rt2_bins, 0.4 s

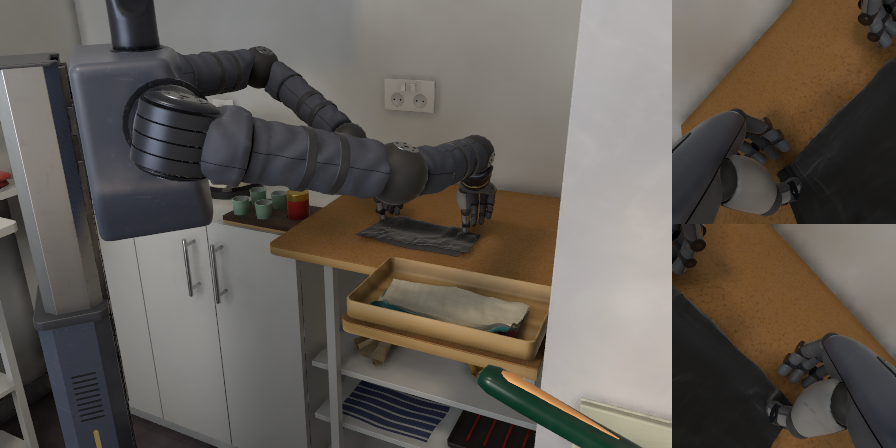R 690 44 889, 1 1 -100, 60 80 1, 31, tips 16 37 124, 21 83 125, 4 82 125, -13 83 122, -27 86 109. L 562 189 889, 0 0 -100, -88 -47 0, 32, tips 16 -36 124, 21 -83 126, 4 -82 125, -13 -84 122, -27 -86 109. Base. Camera -18 -1061 1421, 32 87 -37, 93 -35 -3

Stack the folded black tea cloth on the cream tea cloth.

0 130 127 121 126 129 128 173 128 128 128 128 128 128 128 128 128 128 128 128 128 128 128 130 127 121 128 128 128 173 128 128 128 128 128 128 128 128 128 128 128 128 128 128 128 128 128 128
